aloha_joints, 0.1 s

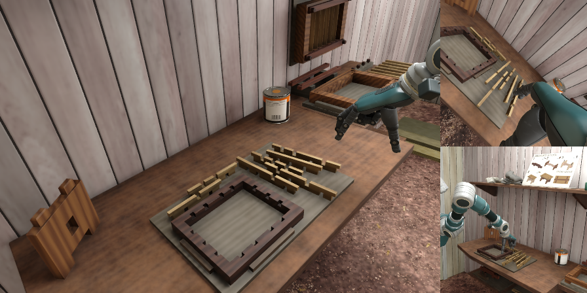R joints 30 142 -59 133 -49 16 162, 299 -420 167, 0 0 -100, 100 0 0, 96, tips 15 -12 123, 23 106 124, 6 106 125, -10 40 66, -21 39 59. Torso joints 555. Base. Camera 203 200 544, 54 -64 -55, -80 -60 -9
[0.521, 2.485, -1.037, 2.319, -0.854, 0.273, 2.829, 1.00, 0.015, -0.012, 0.123, 0.023, 0.106, 0.124, 0.006, 0.106, 0.125, -0.010, 0.040, 0.066, -0.021, 0.039, 0.059, 0.555, 0.000, 0.000, 0.000]

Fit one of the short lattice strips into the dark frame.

[0.607, 2.405, -1.047, 2.271, -0.858, 0.380, 2.720, 0.92, 0.015, -0.003, 0.124, 0.023, 0.094, 0.125, 0.006, 0.097, 0.125, -0.010, 0.039, 0.067, -0.021, 0.039, 0.059, 0.555, 0.000, 0.000, 0.000]
